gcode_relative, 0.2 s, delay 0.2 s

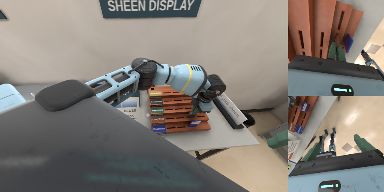R 317 -235 344, 0 0 -100, 1 -100 0, 110. L 508 -28 110, -1 1 -100, -79 -62 0, 5. Base. Head 33 47. Camera 83 44 588, 57 38 -73, 55 -83 0

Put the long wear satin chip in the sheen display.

T2 G91 G1 X0.0 Y0.0 Z0.0 A0.0 B0.0 C0.0 S28.2
